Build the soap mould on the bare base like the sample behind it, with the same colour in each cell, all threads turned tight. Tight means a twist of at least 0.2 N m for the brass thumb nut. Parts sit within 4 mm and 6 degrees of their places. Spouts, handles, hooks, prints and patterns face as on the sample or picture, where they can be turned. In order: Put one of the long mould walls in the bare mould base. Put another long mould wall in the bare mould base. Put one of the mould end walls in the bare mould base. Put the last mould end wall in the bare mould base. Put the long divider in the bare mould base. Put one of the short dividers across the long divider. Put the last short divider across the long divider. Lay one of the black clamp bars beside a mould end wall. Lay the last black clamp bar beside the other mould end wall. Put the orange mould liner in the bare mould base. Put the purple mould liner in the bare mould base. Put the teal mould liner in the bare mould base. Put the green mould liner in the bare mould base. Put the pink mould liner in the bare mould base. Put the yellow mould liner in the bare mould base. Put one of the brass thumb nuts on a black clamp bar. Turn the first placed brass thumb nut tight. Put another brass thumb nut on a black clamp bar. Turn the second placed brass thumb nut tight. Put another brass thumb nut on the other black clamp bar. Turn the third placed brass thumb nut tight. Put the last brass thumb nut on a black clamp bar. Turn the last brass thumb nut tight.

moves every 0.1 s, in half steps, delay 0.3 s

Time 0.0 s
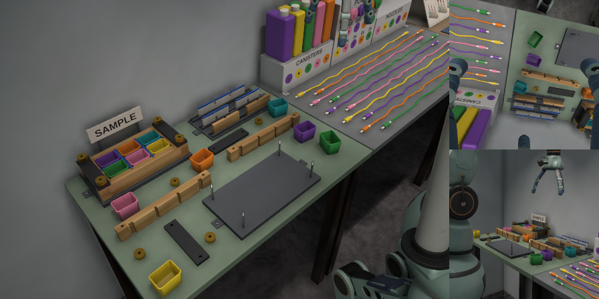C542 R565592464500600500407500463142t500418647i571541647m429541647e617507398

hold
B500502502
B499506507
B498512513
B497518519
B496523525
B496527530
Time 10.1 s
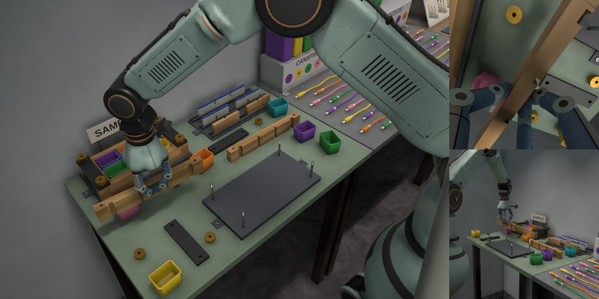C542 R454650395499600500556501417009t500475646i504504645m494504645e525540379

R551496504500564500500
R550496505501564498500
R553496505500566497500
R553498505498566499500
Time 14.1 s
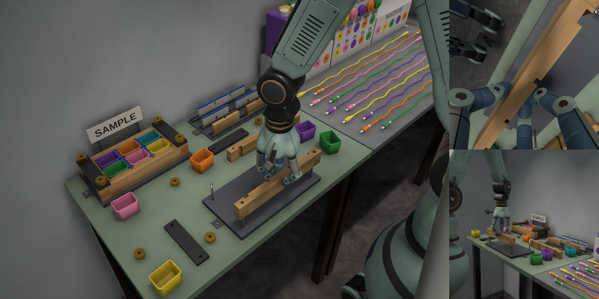C542 R525654402502600499433502574009t500475646i504504645m494504645e561515380

R500538500
R500528500
R500516500
R500506500
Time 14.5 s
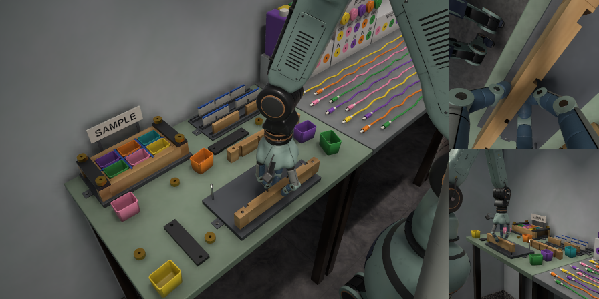C542 R525663402502600499433502574009t500475646i504504645m494504645e555520385

R500502500
hold
hold
Rt500516493i482488486m518489487
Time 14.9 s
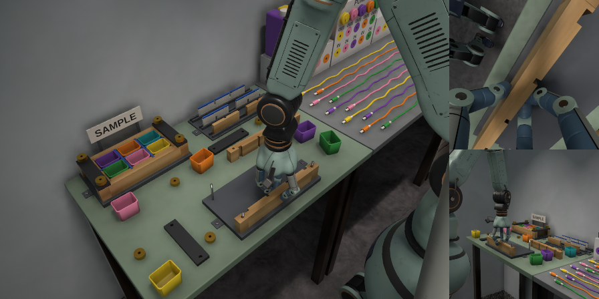C542 R525666402502600499433502574009t500475646i504504645m494504645e551522387

R500500500500498500500t500499500i499500500m501500500
Rt500498500i502501500m498501500
Rt500497500i503502500m497502500
Rt500492500i513506500m488507500
Rt500490500i518509500m485508501
Rt500495500
Rt500502501i509504501
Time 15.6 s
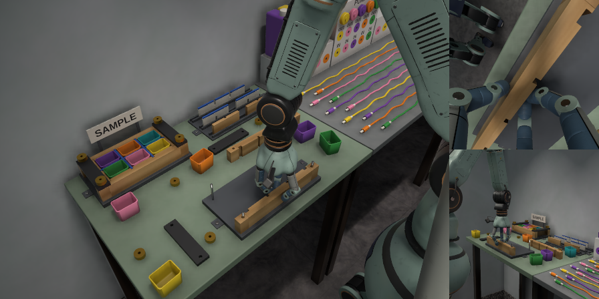C542 R525666402502600499433502574016t500471646i506506646m491506645e551522387

Rt500507501
Rt500507500m498501500
R500498500i501500500
R500490500
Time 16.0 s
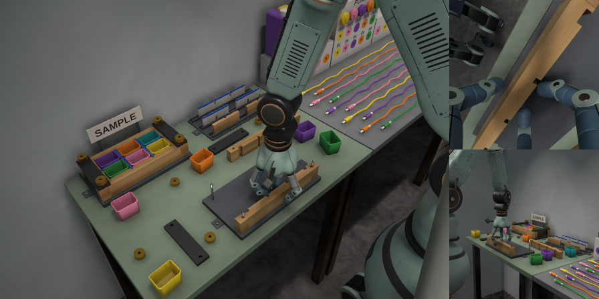C542 R525666402502600499433502574043t500464646i523514646m477513646e551522387

R500476500t500501500
R499454502
R501436506t500497500i503502500m497502500
R499442520500502500500
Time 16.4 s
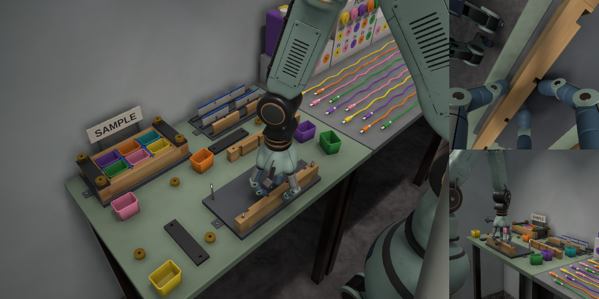C542 R525665402502600499433502574041t500471646i524514647m476514646e552522387

R498460540m497501500
R496480567500502500500
R496496590500504500500i501500500
R494506607
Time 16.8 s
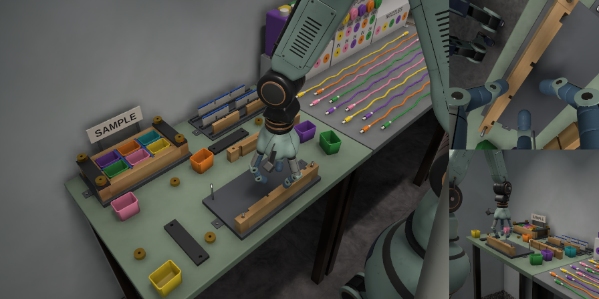C542 R525654404501600499433501574045t500469646i526515647m474516646e560516381

R494508614503504500500
R495506615503504500500
R495506615502504501500
R495508613502504501500
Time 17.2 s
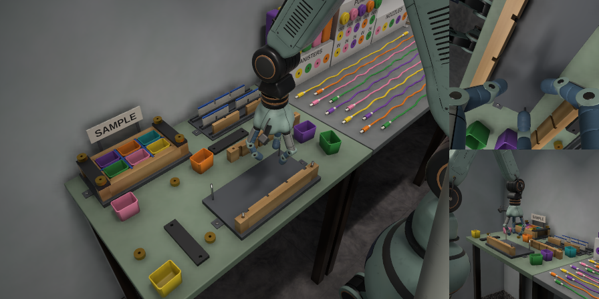C542 R523651422501600499435502576048t500468646i528516647m472516646e560519388

R494508604503504500500
R497510586503504500500
R499512561
R497518534
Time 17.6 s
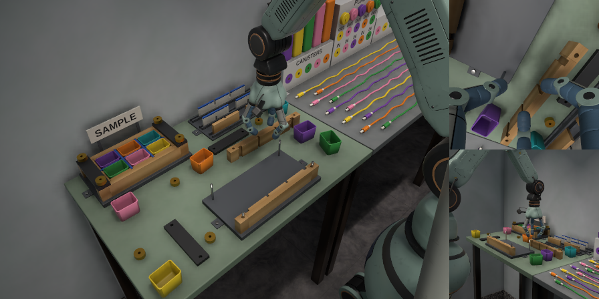C542 R522653447500600499437501578048t500468646i528516647m472516646e557527401

R498520514
R499512504
R500506500502500501500
hold
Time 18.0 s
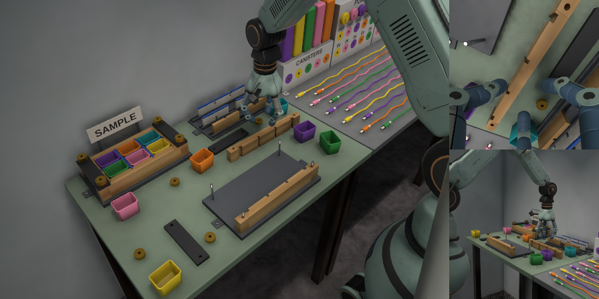C542 R522656462501600499438501579048t500468646i528516647m472516646e555534409

hold
R498506499
R498516499
R498526499
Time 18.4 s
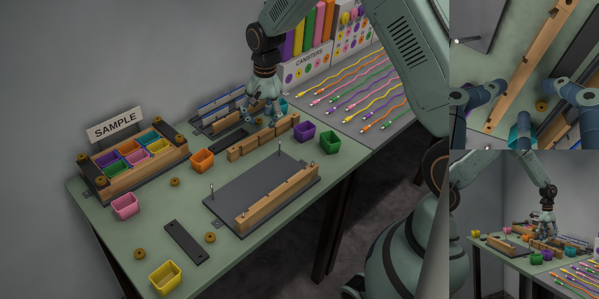C542 R521658462500600500438500579048t500468646i528516647m472516646e555535410

R497532500500502500500
R499534502
R500534500
R501528498
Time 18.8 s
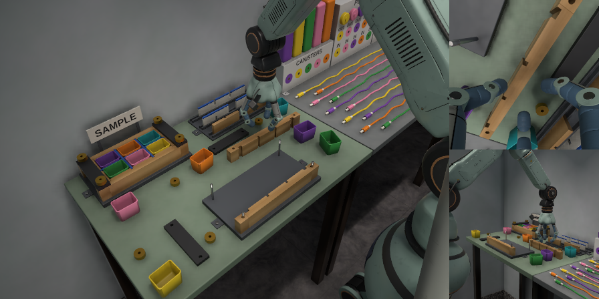C542 R521661462500600500438500579048t500468646i528516647m472516646e554536411

R501520498
hold
hold
R500500500t500505500i495498500m504498500
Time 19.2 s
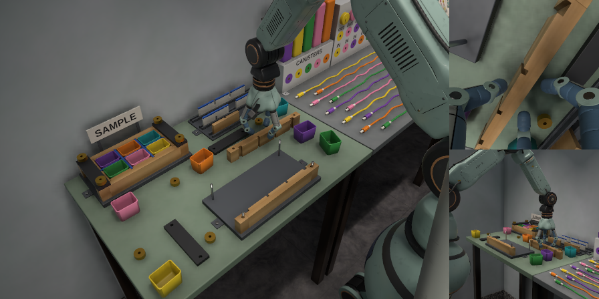C542 R521668462500600500439500579048t500468646i528516647m472516646e552540414

hold
Ri495497500m504498500
Rt500504500i496497500m504498500
Rt500500501i496497500m504498500
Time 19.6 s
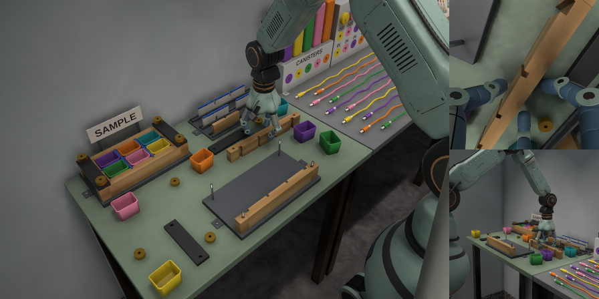C542 R521669462500600500439500579046t500469646i527515647m473515646e552541414

Rt500499500i495497500m504498500
Ri495497500m504498500
Ri495497500m504498500
Ri495497500m504498500
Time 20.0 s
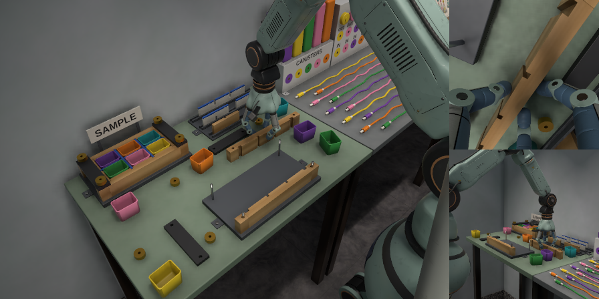C542 R521669462500600500439500579034t500474647i521512647m478513646e552541414

Ri495497500m504497500
Ri495497500m504497500
Ri495497499m504497500
Rm504498500
